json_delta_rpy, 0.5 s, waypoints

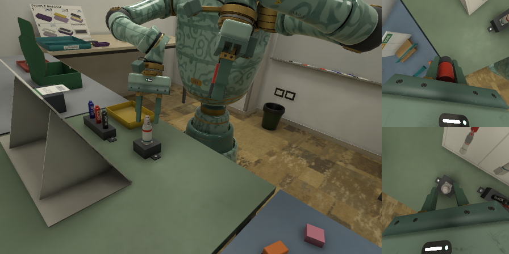R 515 134 112, 29 24 -92, 65 -76 1, 39. L 526 361 265, 33 9 -94, -73 -60 -31, 30. Base. Camera 883 601 420, -67 -56 -48, -67 73 9

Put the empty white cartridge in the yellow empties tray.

{"right": {"position": {"x": 0.2, "y": 0.0, "z": -2.2}, "rotation": {"roll": 0.1, "pitch": 0.0, "yaw": 0.0}, "grip": 0.05}, "left": {"position": {"x": -0.1, "y": 0.0, "z": 0.2}, "grip": 0.00}}
